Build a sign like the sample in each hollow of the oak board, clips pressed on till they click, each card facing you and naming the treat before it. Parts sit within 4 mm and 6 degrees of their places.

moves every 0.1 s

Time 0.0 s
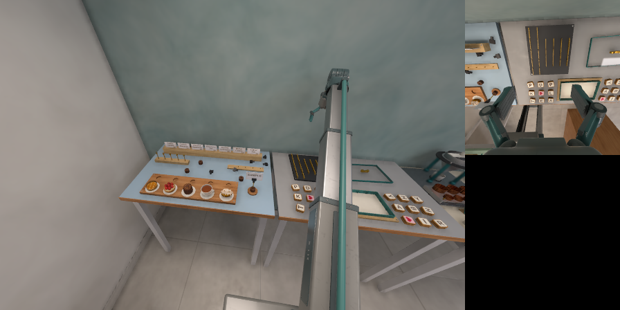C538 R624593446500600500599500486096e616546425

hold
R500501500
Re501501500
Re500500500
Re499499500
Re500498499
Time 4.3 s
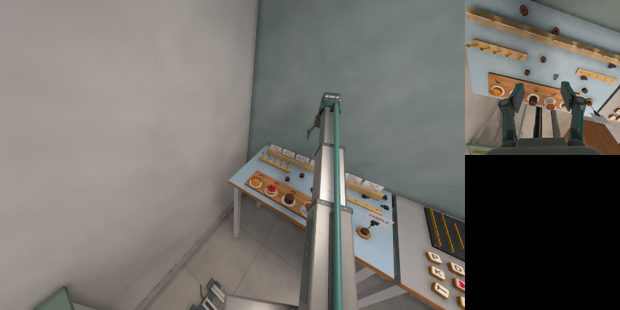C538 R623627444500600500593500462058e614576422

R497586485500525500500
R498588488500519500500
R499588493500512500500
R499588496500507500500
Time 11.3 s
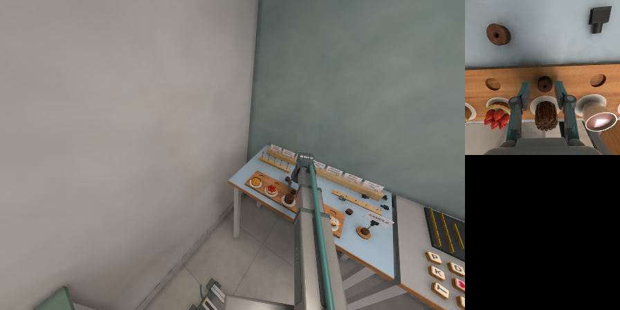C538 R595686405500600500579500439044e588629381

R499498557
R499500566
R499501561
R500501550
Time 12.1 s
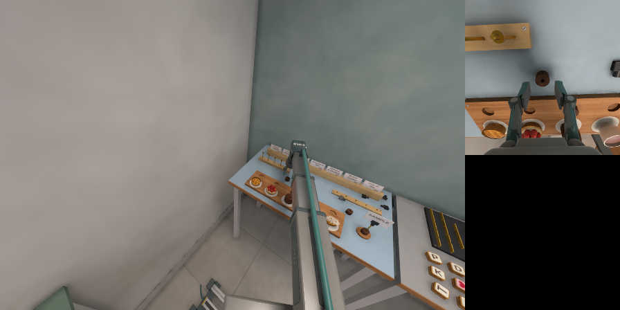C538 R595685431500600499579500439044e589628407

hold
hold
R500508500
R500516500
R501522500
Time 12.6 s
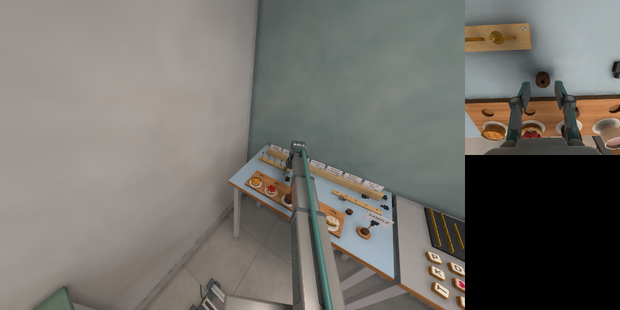C538 R595687431500600500579500439044e589630407

R501522500
R500515500
hold
hold
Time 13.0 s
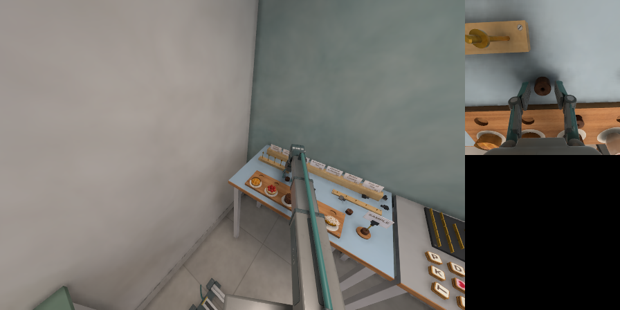C538 R595693431500600500579500439044e589635407

hold
R500500499500500500478
hold
hold
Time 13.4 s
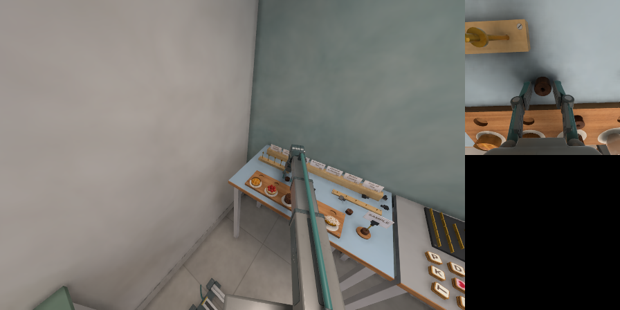C538 R595693431500600500579500439034e589635407

hold
hold
hold
R500500500500500500492
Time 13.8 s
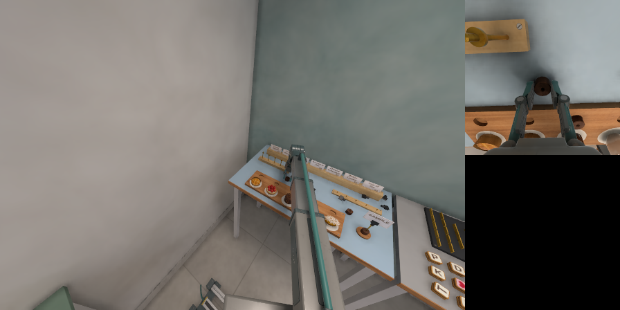C538 R595693431500600500579500439029e589635407

hold
hold
R499493500
R496486498
R486480493
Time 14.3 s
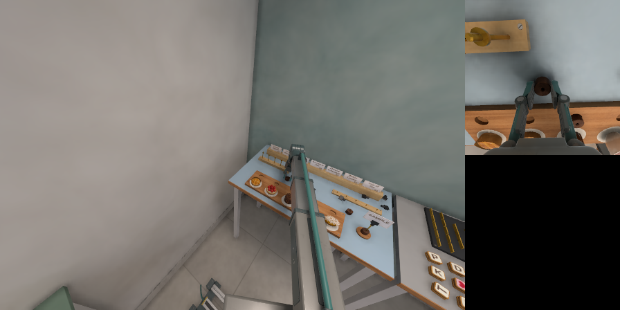C538 R594691431500600500579500439029e588634407

R474479486
R460478478
R452477473
R452481473
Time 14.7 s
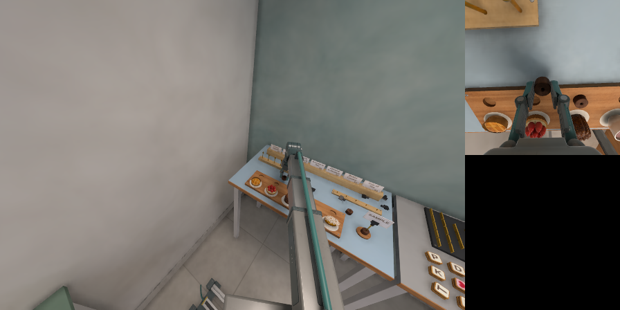C538 R584685426500600500579500439029e579628401

R459488477
R471499484
R482508490
R491510495
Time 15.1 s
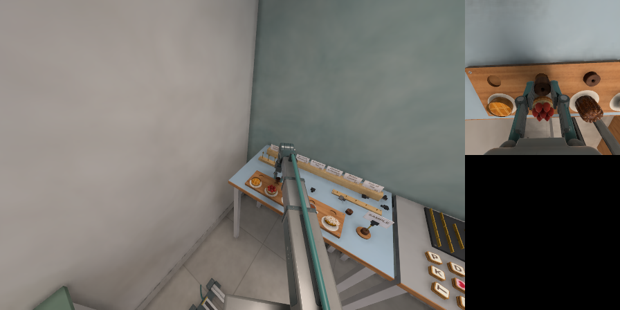C538 R574683419500600500579500439029e570626395

R496507498
hold
hold
hold
R500506500
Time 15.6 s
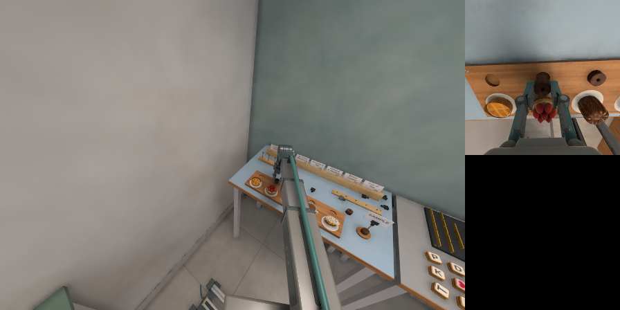C538 R573684419500600500579500439029e569627394

R500512499
R500516499
R500516499
R501514500
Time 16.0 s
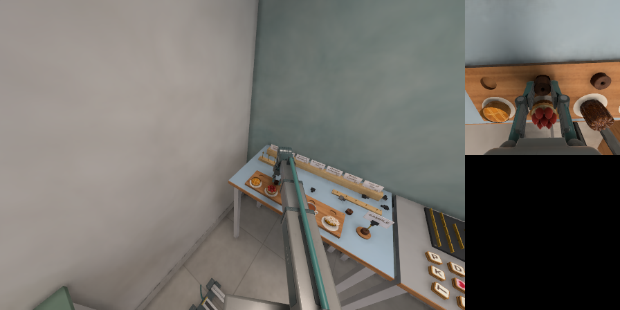C538 R573688419500600500579500439029e569631394

R501511500
hold
R500504500
hold
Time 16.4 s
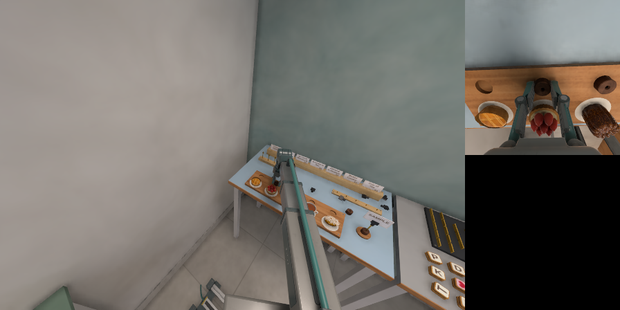C538 R573691419500600500579500439029e569633394

hold
R500501500500500500515
hold
hold
hold
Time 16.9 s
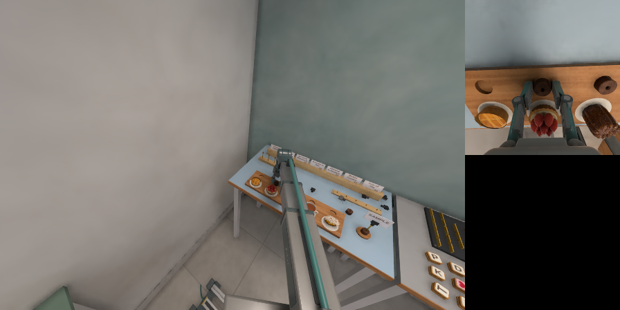C538 R573691419500600500579500439042e569633394

hold
hold
R500495500
R500486500
R502473504
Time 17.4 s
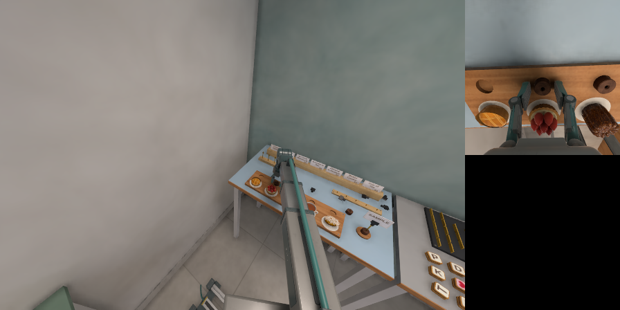C538 R573690419500600500579500439044e569632394

R507461511501500500500
R516458524502500499503
R527464540502500498500
R537473554503500497500
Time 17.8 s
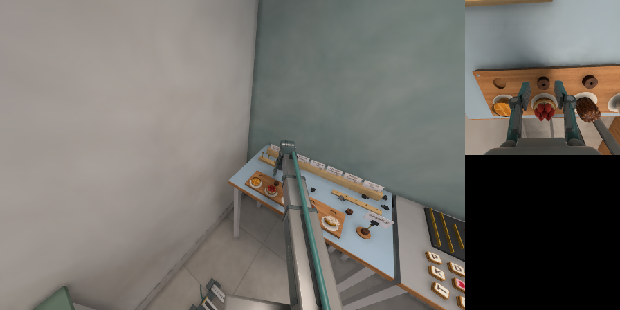C538 R577678424501600501579500439046e572622399

R544480565503500497500
R548483570504500497500
R550484572504500497500
R550485573504500497500
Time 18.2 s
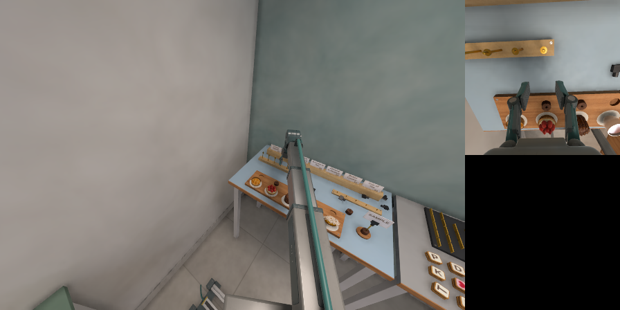C538 R590672445504600505579500439047e583617418

R550485573504500497500
R550485573504500497500
R550484573505500496500
R549488571505500496500
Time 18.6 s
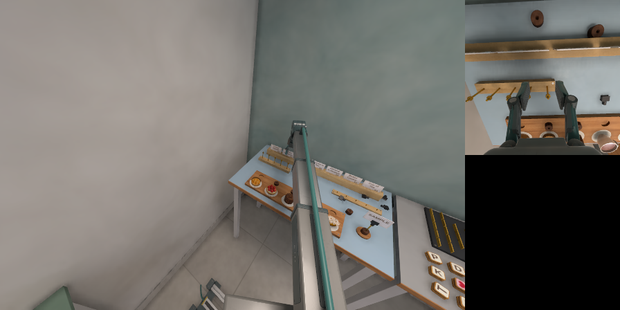C538 R606668468507599509579500439047e596613439

R547496568
R541510559504500497500
R532528547
R522538532
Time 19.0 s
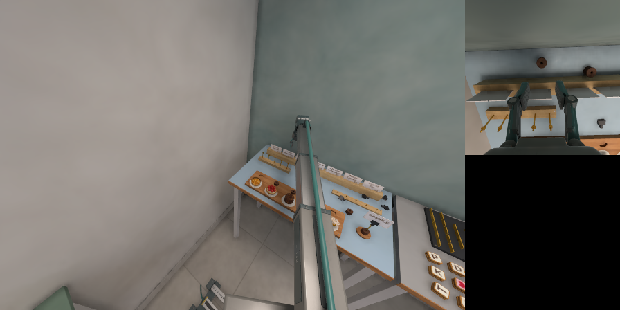C538 R619669487510599513579500439047e607614456

R512539518
R506531508
hold
hold
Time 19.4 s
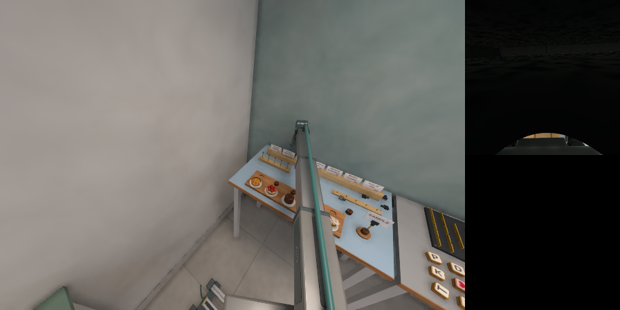C538 R622679492510599513579500439047e609624460

hold
hold
hold
R499508500
R499517501
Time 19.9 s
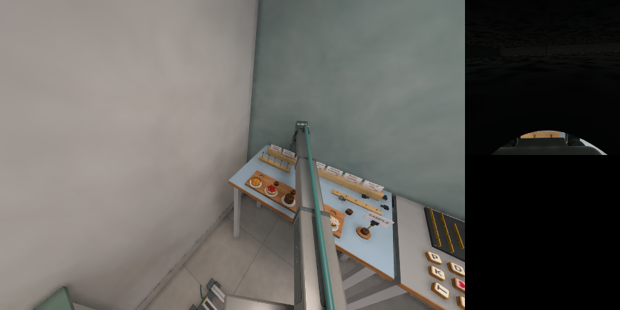C538 R622680492510599513579500439047e609624460

R499526501
R500530501
R500529500
R500525499
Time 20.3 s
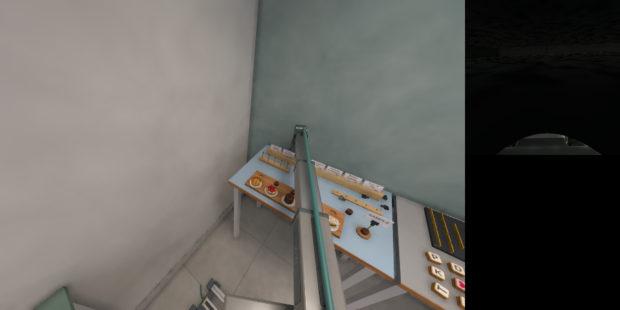C538 R622689492510599513579500439047e609632460

R500516500
hold
hold
hold
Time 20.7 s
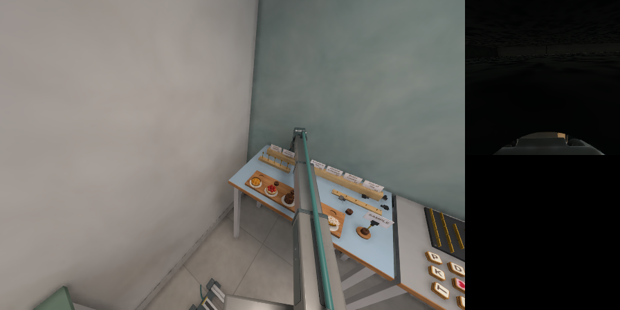C538 R622692492510599513579500439047e609635460

R500500500500500500475
hold
hold
hold
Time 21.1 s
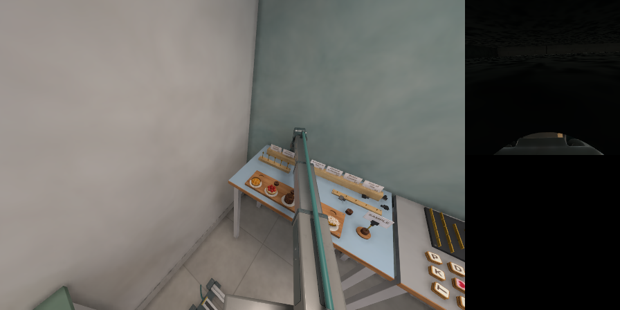C538 R622692492510599513579500439030e609635460

hold
hold
R500500500500500500492
hold
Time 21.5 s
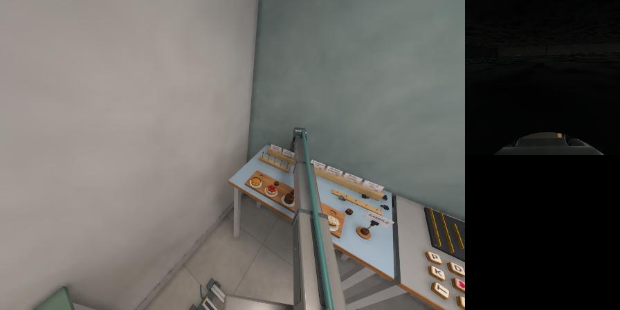C538 R622692492510599513579500439029e609635460

hold
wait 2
R500490500
R500478500
R500457499
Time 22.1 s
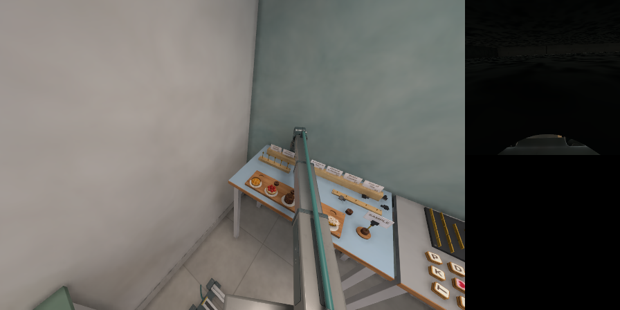C538 R622690492510599513579500439029e609634460

R498441498
R493429494
R484428488
R470440477
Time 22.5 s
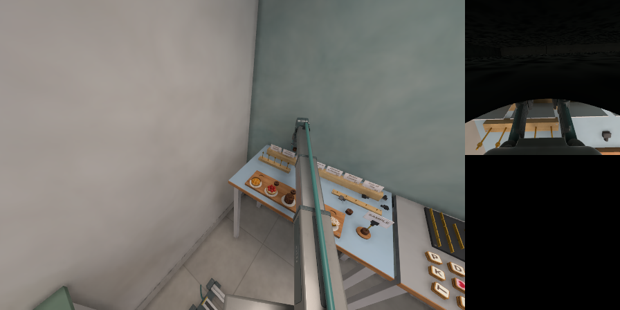C538 R620671491510599514579500439029e608616459

R457457467
R446479457
R437496451
R433509448
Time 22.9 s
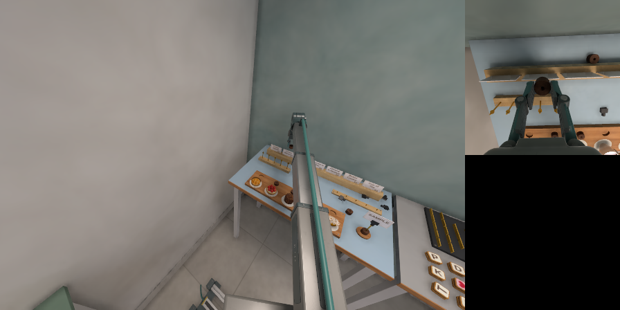C538 R606661479511599514579500439029e594607447

R431514447
R431517446
R431517446
R431518446
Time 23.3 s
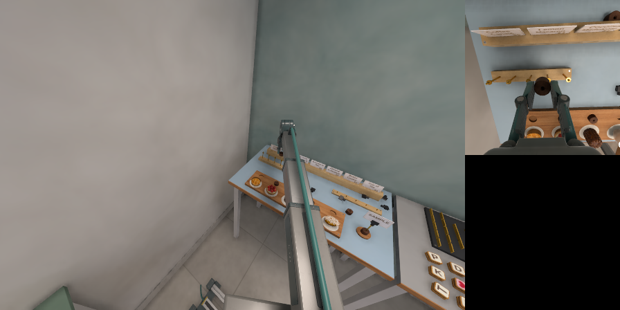C538 R584665462511598514579500439029e575612430

R430518446
R430518446
R433519448
R442525455
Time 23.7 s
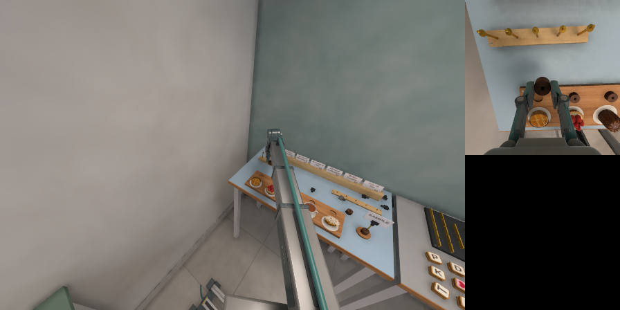C538 R563671445511598514579500439029e556617413

R454532464
R470535476
R483532486
R492522494
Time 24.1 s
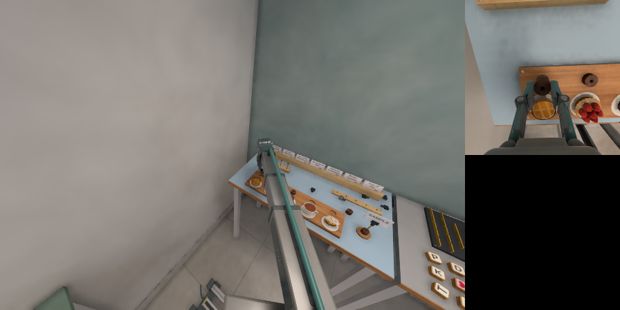C538 R551681436511598514579500439029e545625403

hold
hold
hold
hold
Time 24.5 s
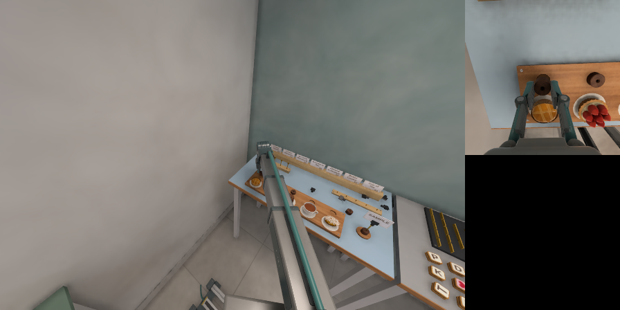C538 R550684436510599514579500439029e545628403

R501506499
R501512499
R501516499
R500516499
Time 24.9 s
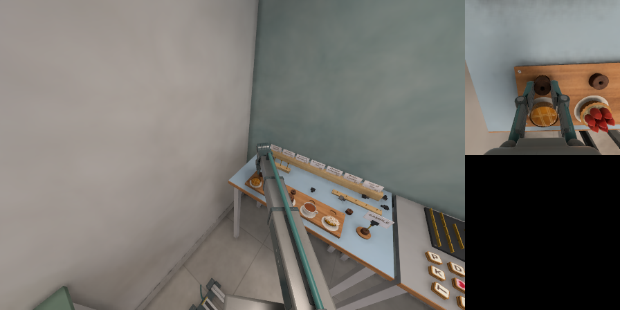C538 R550687435510599513579500439029e545630403

R500513499
R500511500
hold
hold
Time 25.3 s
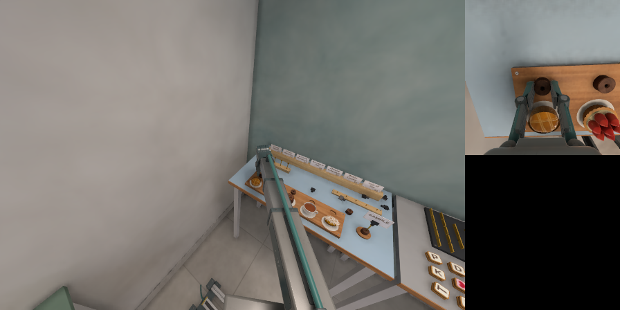C538 R550690435510599514579500439029e545633403

R500502500
hold
hold
R500501500500500500515
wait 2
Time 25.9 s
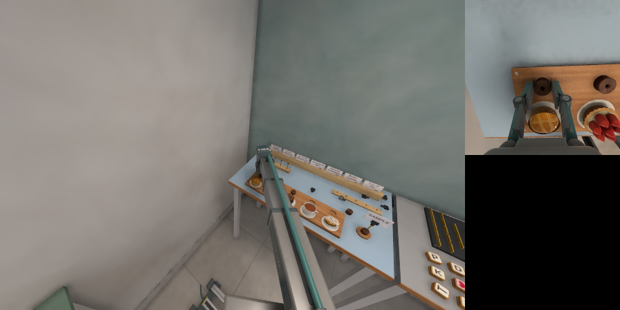C538 R550691435510599514579500439038e545634403

hold
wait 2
R500495500
R500486500
R504474501
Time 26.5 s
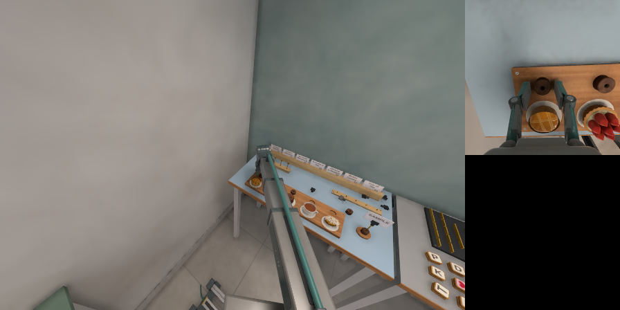C538 R550689435510599514579500439044e545633403

R511463503
R525460507499500501495
R543466512498500501500
R559474517497500502500
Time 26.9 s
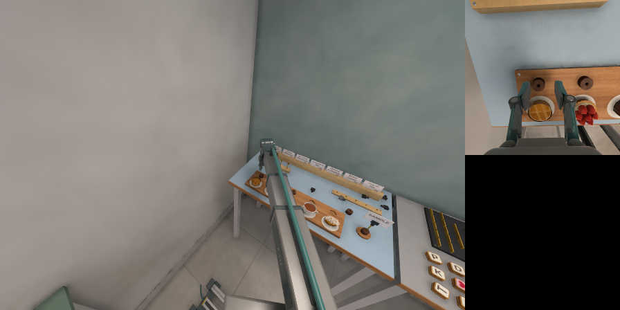C538 R556678437510599513579500439044e551623405

R571482521497500502500
R578485523497500502500
R581487523497500502500
R582488523497500502500
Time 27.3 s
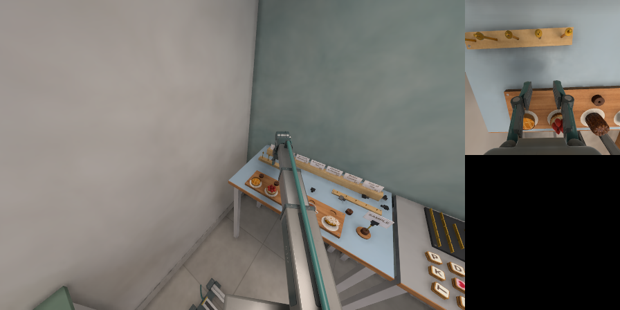C538 R579673444508599510579500439039e571618414

R582488523497500503500
R582488523497500502500
R582487524497500502500
R582488524496500502500
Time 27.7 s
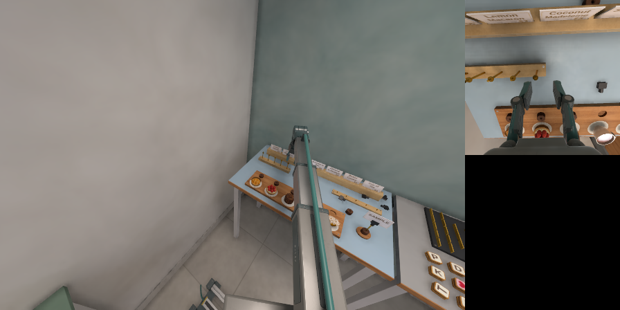C538 R604669451505600506579500439039e595614424

R582487524496500502500
R581488523497500502500
R579489522497500502500
R571496520497500502500
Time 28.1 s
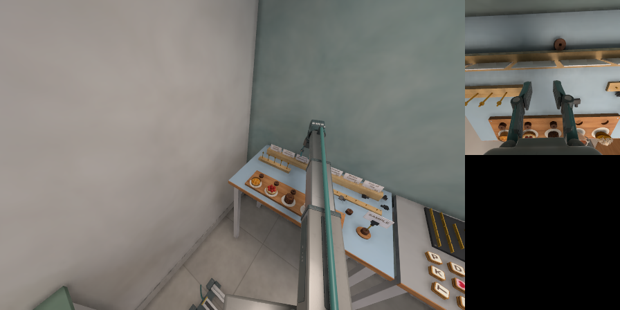C538 R629665459502600502579500439039e619611434

R559508517
R542519512498500501500
R525525507
R512522503
